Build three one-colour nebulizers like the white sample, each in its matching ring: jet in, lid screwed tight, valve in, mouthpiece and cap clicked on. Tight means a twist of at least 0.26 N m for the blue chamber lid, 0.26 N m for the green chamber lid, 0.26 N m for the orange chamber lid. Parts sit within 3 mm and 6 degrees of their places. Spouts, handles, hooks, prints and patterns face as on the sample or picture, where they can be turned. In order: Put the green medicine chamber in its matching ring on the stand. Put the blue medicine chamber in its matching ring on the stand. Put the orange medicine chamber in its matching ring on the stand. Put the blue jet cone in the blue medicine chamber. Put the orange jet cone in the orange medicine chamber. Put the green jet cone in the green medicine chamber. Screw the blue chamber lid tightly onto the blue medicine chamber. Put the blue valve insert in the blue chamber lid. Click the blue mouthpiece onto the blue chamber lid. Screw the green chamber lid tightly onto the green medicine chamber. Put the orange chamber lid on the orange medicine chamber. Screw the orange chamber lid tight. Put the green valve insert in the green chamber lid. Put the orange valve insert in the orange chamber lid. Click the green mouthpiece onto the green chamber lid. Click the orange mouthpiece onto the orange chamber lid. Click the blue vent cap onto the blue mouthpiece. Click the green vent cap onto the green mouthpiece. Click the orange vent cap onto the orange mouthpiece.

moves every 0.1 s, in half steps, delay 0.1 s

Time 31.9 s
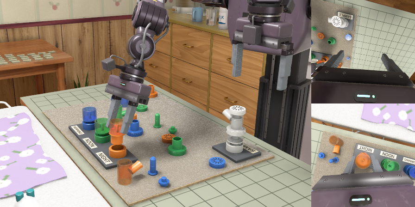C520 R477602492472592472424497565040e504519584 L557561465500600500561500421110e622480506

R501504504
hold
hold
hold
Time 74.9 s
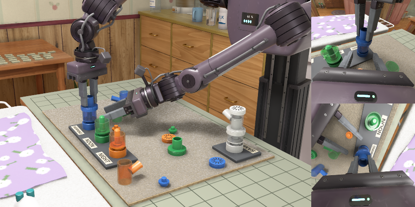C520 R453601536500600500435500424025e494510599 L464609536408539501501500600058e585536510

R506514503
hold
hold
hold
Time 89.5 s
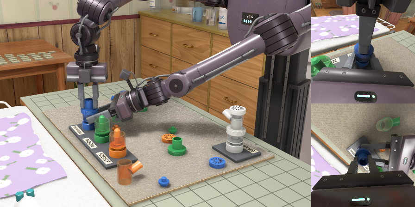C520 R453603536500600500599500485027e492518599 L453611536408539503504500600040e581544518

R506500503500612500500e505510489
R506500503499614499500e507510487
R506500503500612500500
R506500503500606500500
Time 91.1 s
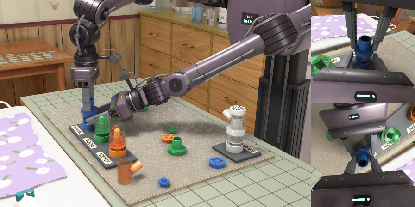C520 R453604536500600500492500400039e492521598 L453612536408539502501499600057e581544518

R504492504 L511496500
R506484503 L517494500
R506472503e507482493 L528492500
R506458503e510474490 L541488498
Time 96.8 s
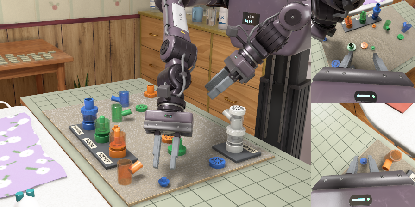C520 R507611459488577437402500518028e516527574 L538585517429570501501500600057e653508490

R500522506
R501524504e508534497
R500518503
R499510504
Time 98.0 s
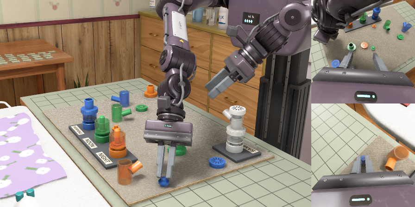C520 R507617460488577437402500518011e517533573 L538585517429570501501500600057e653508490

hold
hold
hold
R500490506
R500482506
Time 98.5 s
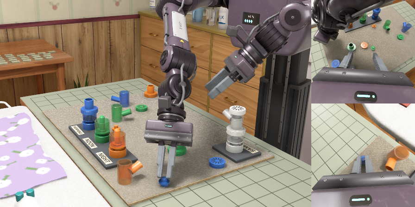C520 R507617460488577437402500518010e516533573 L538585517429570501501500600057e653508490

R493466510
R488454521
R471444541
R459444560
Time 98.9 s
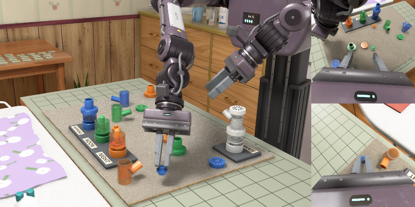C520 R505609462488576437402499518010e512527576 L538585517429570501501500600057e653508490

R447446572
R442450580
R438456584
R438460584
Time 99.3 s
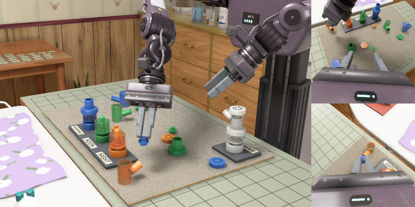C520 R493598478488576436402500518010e498516590 L538585517429570501501500600057e653508490

R438466587501500499500e460472578
R436472589e467474580
R435478590e472482581
R435482590
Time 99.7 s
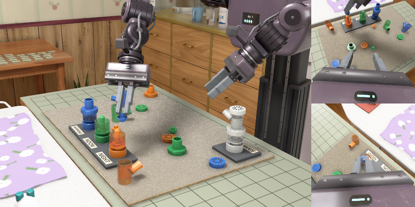C520 R479591497488577437402500519010e489509609 L538585517429570501501500600057e653508490

R435484590e477506584
R435486587e480518584
R435486587e489510581
R439488586e494510572
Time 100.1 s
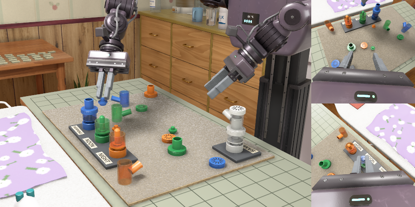C520 R464588516488577437402500518010e484510629 L538584517429570501501500600057e653508490

R450492569e497518558
R464500551e498520540
R479506530
R492506511
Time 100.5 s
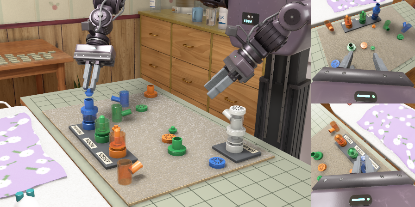C520 R454587530488577437402500518010e483513644 L538584518429570501501500600057e653508490

R500504503
hold
hold
hold
hold
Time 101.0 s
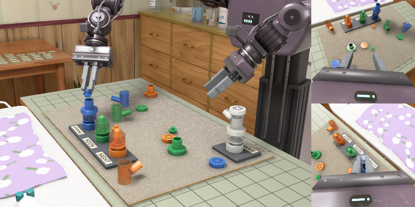C520 R453588531488577437402500518010e483513645 L538585517429570501501500600057e653508490

hold
R504498499
R506498497
hold
R503498500
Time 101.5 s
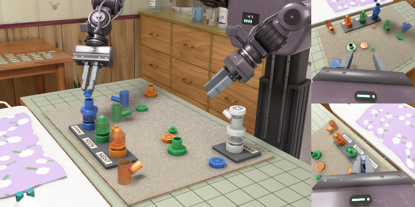C520 R454588530488577437402500518010e483513644 L538585517429570501501500600057e653508490

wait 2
R502500507
R500502514
R499506524
R499508527
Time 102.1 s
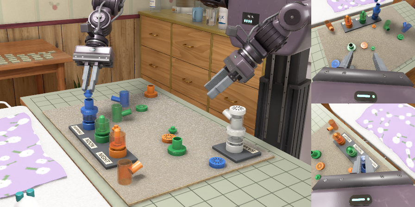C520 R454588531488577437402500518010e483514646 L538585517429570501501500600057e653508490

R499510521
R502512513
R503514506
R503512500
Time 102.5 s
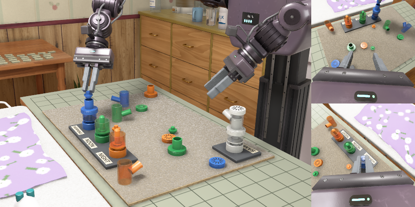C520 R453591536488577437402500518010e483515649 L538584518429570501501500600057e653508490

R503510500
R503508500
R501504501
hold
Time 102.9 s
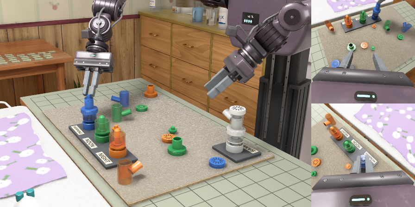C520 R453594536488577437402500518010e483516649 L538585517429570501501500600057e653508490

hold
hold
hold
R503500500500500500514
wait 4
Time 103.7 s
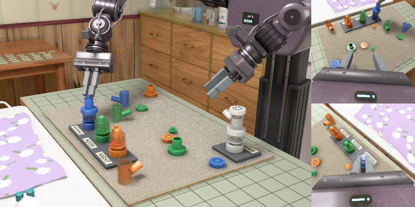C520 R453594536488577437402500518015e483516649 L538585517429570501501500600057e653508490

hold
R503496503
R503490503
R504486504500502500500
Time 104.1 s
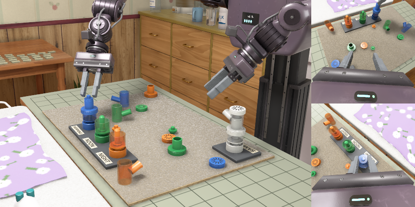C520 R453594536488577437402500518024e483516649 L538585517429570501501500600057e653508490

R507482515503510500500
R512484534510522498526
R519494558515538496500
R530504579520554491500
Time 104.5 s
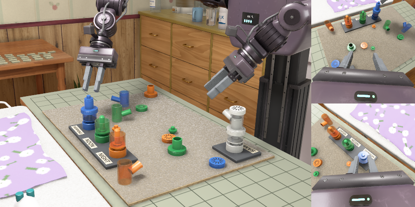C520 R455591541482580443405500530024e483515651 L538585517429570501501500600057e653508490

R537516597524564487500e504486507
R541522607525570483500e503484497
R543526611524574478500e501488496
R546526611521574476500
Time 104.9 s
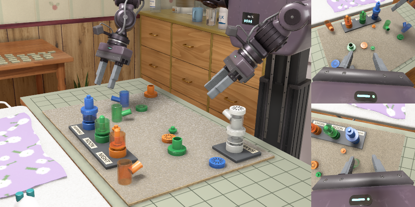C520 R463595562470590469430501572050e485513655 L538585518429570501501500600057e653508490

R547526607517572474500
R545526597512566476500
R537524577510552479500
R529522556507538484500
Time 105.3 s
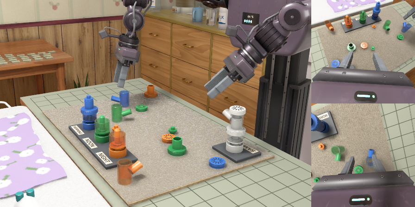C520 R472601584477597493475501597050e486514659 L538585517429570501501500600057e653508490

R517516531503522491500
R509510511501508496500
R504504504
hold
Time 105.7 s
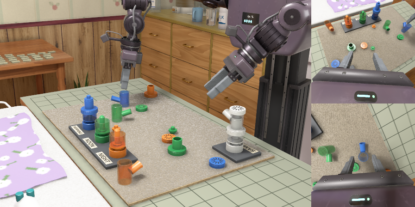C520 R475604590483598498488500599050e486517662 L538585517429570501501500600057e653508490

hold
R501506501
R501514501500502500500
R503526500
R501534499500502500500
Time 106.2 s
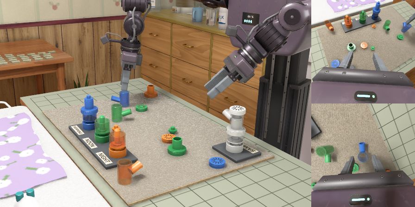C520 R475606590483599498489500599050e486517661 L538585518429570501501500600057e653508490

R503538500e494504483
R503534500e496500487
R501524501
R501514501
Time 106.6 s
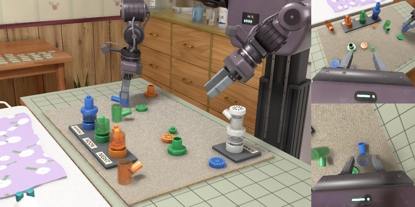C520 R475614590483599499490500599050e485518659 L538585517429570501501500600057e653508490

hold
hold
R503498500499500501477
hold
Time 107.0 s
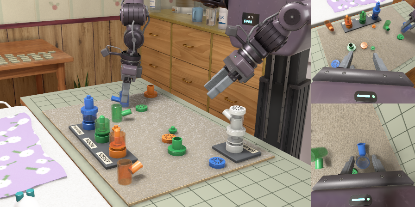C520 R475616590483599498490500599050e485519659 L538585517429570501501500600057e653508490

hold
hold
hold
hold
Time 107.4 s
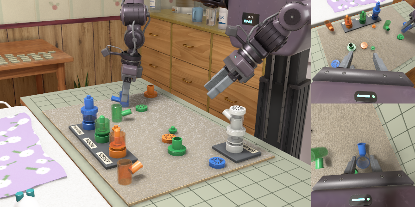C520 R475616590482598498490500599034e485519659 L538585517429570501501500600057e653508490

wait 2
R501492501500500500490
R501482501
R500468497500496500500
R498458490500488500500
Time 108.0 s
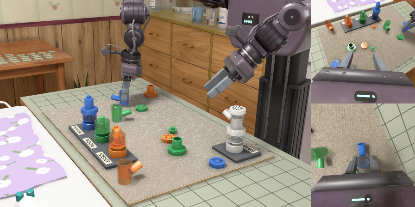C520 R475614590483598498490500599034e485518659 L538585517429570501501500600057e653508490

R492454473500470500500
R485456458501452501500
R478458442500436500500
R476460432500424500500e494476460
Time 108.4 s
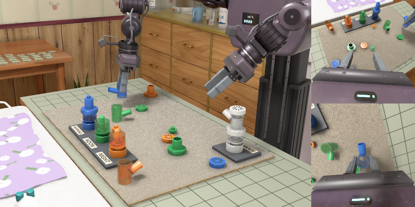C520 R472605584483598494468500595033e485516658 L538584518429570501501500600057e653508490

R475460431500418500500e495470453
R475460431499418501500e496472449
R476460432499418501500e498474445
R478460431500418500500e499476435
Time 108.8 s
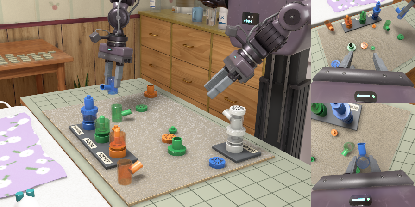C520 R466597569490599486420500560033e484510649 L538585517429570501501500600057e653508490

R476460432500418500500e503474428
R476462432499418501500e507472421
R476462432499418501500e513472412
R479466438500422500500
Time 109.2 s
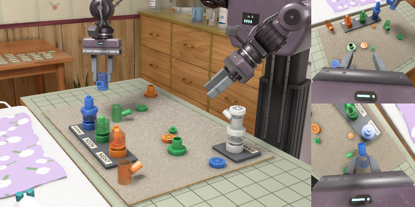C520 R461588553500598483400500502033e485504635 L538585517429570501501500600057e653508490

R482478449499436501500
R487492465499454501500e513508432
R493502482500472500500e508516455
R499506496
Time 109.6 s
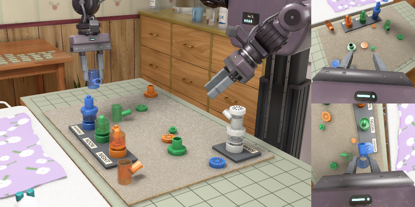C520 R456584542508598484411500455033e488501618 L538585517429570501501500600057e653508490

R501504501500498500500
hold
hold
hold
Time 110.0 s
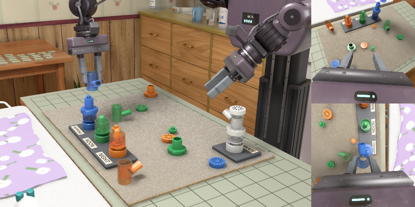C520 R456585541509598485413500451033e489502616 L538584518429570501501500600057e653508490

hold
hold
R503500506
hold
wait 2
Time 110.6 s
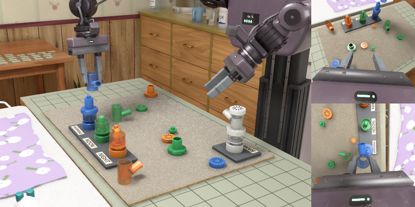C520 R456585541509598485413500451033e488502616 L538585517429570501501500600057e653508490

R499500496
R496502487500502500500
R494506480500504500500
R491510478499504501500
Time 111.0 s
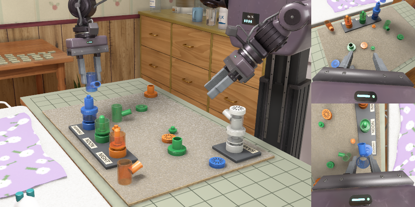C520 R455585540509598485413501451033e489503614 L538585517429570501501500600057e653508490

R494512486
R499512496
R500512500500502500500
R503512503
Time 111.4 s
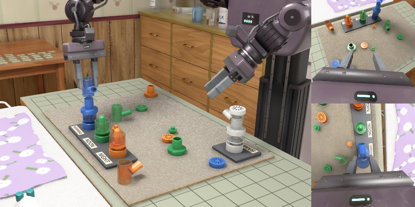C520 R453588536508598484412500453033e490505610 L538585517429570501501500600057e653508490

R503510503
R503510503
R501510501
R503508503
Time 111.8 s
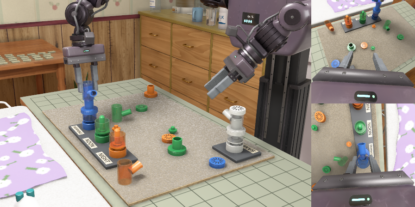C520 R453591536508598485411500453033e489506610 L538585517429570501501500600057e653508490

R503504503
hold
hold
R503502503
